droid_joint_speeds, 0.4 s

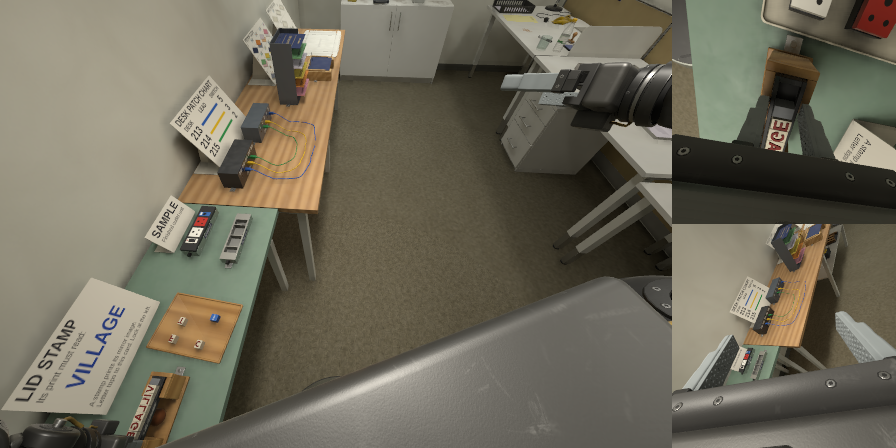R joints 58 118 -45 142 -25 -8 -40, 419 -453 640, 91 18 -36, 4 -93 -37, 110. L joints 19 73 -72 121 -49 -39 97, 219 424 107, 0 0 -100, 38 92 0, 34. Torso joints 916. Camera 121 -23 844, 57 -19 -80, -32 -95 0

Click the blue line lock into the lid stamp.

[0.00, 0.00, 0.00, 0.00, 0.00, 0.00, 0.00, 0.00, 0.03, 0.03, 0.01, 0.06, -0.06, 0.01, 0.06, 0.69, 0.000]
